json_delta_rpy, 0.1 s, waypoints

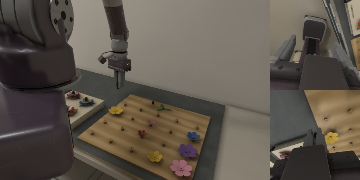R 442 -460 117, 0 0 -100, -87 -48 0, 11. L 349 29 276, 0 0 -100, 0 -100 0, 94. Base. Camera -285 -218 469, 82 -36 -44, -39 -92 4

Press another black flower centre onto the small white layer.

{"right": {"position": {"x": -5.2, "y": 37.5, "z": 2.3}, "rotation": {"roll": 0.5, "pitch": 0.2, "yaw": 0.0}, "grip": 0.00}, "left": {"position": {"x": -0.2, "y": 0.0, "z": 0.2}, "rotation": {"roll": -0.1, "pitch": -0.1, "yaw": 0.0}}, "base": {"forward": 0.0, "left": 0.2, "turn_left": 0.0}}
